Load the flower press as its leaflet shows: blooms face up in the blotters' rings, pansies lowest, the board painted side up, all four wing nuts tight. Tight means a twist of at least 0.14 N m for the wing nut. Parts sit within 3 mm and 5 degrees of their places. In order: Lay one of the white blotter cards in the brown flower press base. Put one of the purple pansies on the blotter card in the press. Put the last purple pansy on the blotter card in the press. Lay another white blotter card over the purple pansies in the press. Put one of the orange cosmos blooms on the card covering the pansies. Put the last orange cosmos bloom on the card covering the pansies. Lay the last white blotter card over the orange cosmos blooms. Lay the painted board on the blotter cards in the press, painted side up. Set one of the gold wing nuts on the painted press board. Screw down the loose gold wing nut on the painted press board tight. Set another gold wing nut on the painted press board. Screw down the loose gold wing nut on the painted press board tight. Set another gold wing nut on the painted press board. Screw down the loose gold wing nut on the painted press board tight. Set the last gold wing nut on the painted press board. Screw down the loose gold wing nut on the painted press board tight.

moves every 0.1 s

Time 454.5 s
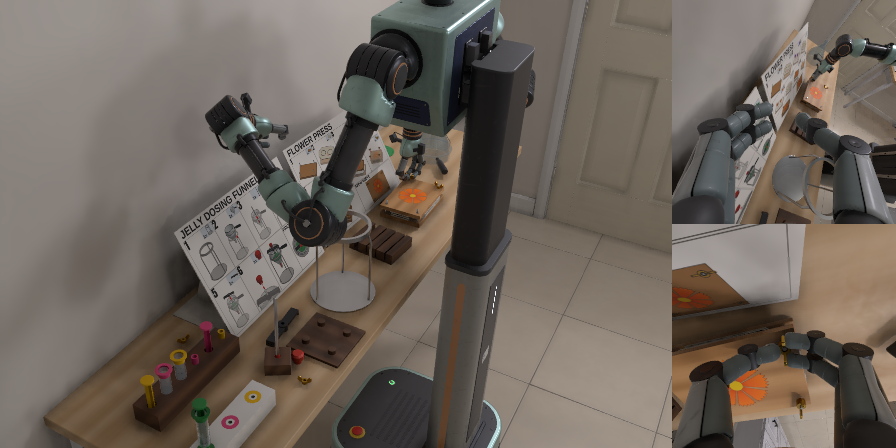C534 R562798750500600500572500570003t500488629i512507631m488508631e627708719 L465714654535559573593466484025t500522645i512480646m488479646e496715561

R500500500501556500500
R500499500500555500500
R500499500500556500500
R500500500500550500500t500506497i500494497m500493496
R500500500500532500500t500502499i500498499m500498499
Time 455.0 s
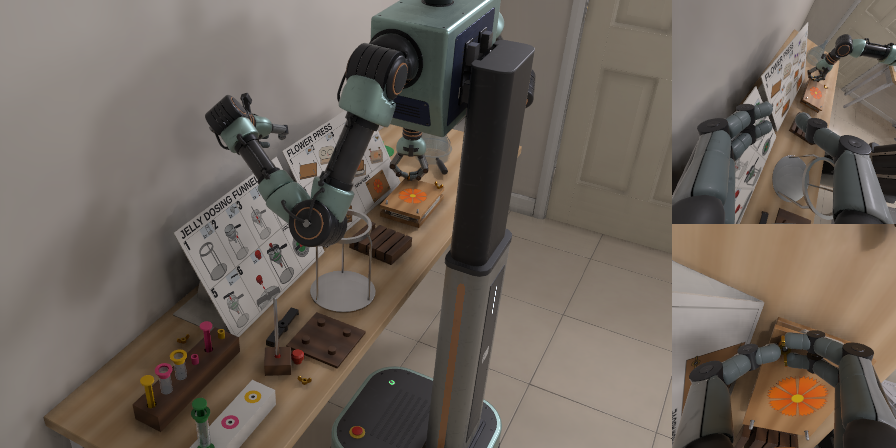C534 R562799750500600500598500483003t500488629i512508631m488508631e627708719 L465714654535559573593466484025t500522645i512480646m488479646e496715561

R500499500500513500500t500499500i500501500m500501500
Rt500498500i500502500m500502500
Rt500496500i500504500m500503500
Rt500495500i500504499m500504499
R501500499t500498500i500504500
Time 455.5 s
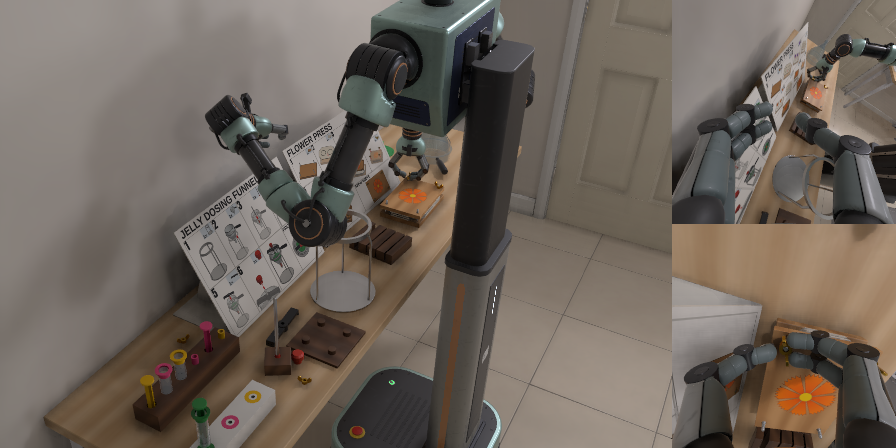C534 R561798751500600500598500478012t500483629i512512630m488513631e627708719 L465714654535559573593466484025t500522645i512480646m488479646e496715561

Rm500503500
Ri500503500
hold
Rt500500501
hold
hold
